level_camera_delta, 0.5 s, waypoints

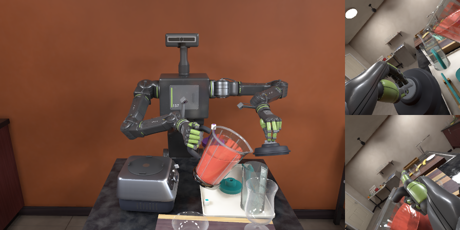R 136 412 973, 87 14 -47, -46 -9 -88, 0, tips 54 100 78, 22 38 63, 5 38 55, -12 37 53, -28 43 65. L 421 499 1149, 5 89 -45, -11 45 88, 4, tips 15 -40 124, 24 -59 125, 6 -60 125, -10 -43 56, -22 -42 51. Base. Camera 1604, 0 31 95, 100 1 0

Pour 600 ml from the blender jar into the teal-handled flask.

R500493501501500504500t500500500i501502496m500503500r500501498l500500499 L500499500500500499496t502484494i498510496m499508497r500501500l500500500 B500500500
